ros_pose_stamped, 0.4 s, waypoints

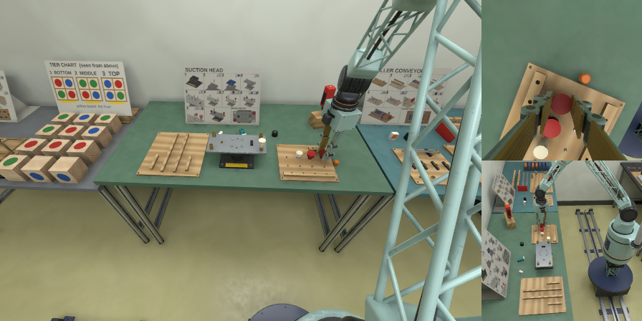R 739 -136 43, 0 0 -100, -97 -26 0, 37. Camera 61 214 673, 69 3 -72, 5 -100 0
pose: {position: {x: 0.7388, y: -0.1361, z: 0.0428}, orientation: {x: 0.793, y: -0.609, z: 0.000, w: 0.001}}
gripper: {position: 0.0366}

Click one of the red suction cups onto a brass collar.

pose: {position: {x: 0.7421, y: -0.1070, z: 0.0885}, orientation: {x: 0.795, y: -0.607, z: -0.003, w: -0.002}}
gripper: {position: 0.0290}
